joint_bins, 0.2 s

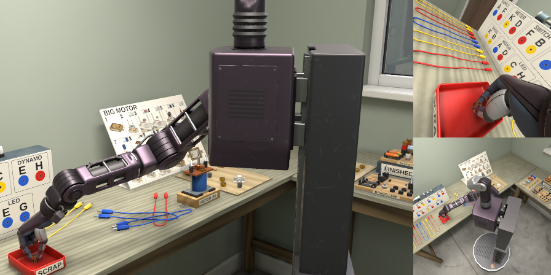R joints 43 18 -64 74 19 -57 48, 565 -25 24, 0 0 -100, 99 17 0, 2, tips 13 29 104, 13 48 105, 5 38 53, -9 35 47, -18 35 43. Torso joints 750. Base. Camera -28 903 599, 17 -95 -26, -98 -18 0

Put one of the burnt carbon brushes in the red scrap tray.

128 129 128 130 128 127 128 0 127 119 132 126 137 132 128 128 128 128 128 128 128 128 128 128 128 128 128
